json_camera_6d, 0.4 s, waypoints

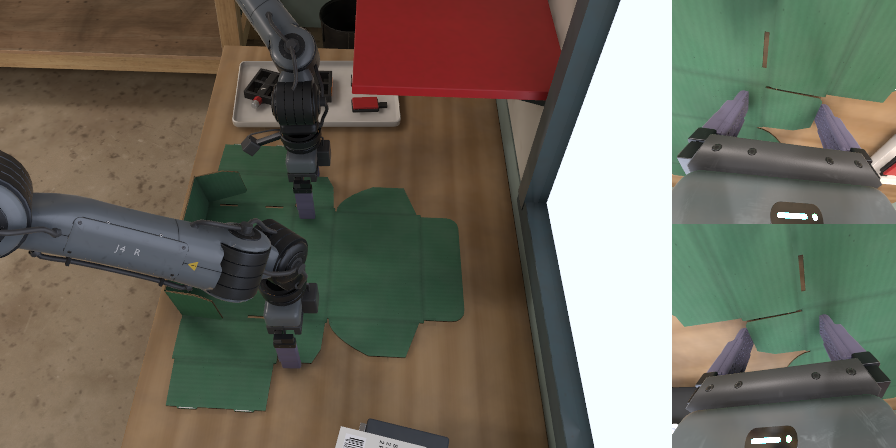R -65 167 1055, 7 63 78, 6 -78 62, 94. L -49 -60 1242, 7 64 76, 6 -77 64, 94. Base. Camera 937, 0 -64 -77
{"right": {"position": [-0.065, 0.167, 1.055], "rotation": [-0.996, 0.002, 0.094, 0.057, -0.779, 0.625], "gripper": 0.094}, "left": {"position": [-0.049, -0.060, 1.242], "rotation": [-0.996, 0.002, 0.089, 0.056, -0.765, 0.641], "gripper": 0.094}, "base": [0.000, 0.000, 0.000]}

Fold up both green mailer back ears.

{"right": {"position": [-0.065, 0.132, 1.039], "rotation": [-0.995, 0.011, 0.099, 0.050, -0.803, 0.594], "gripper": 0.094}, "left": {"position": [-0.051, -0.070, 1.206], "rotation": [-0.995, 0.005, 0.096, 0.061, -0.740, 0.670], "gripper": 0.094}, "base": [0.000, 0.000, 0.000]}
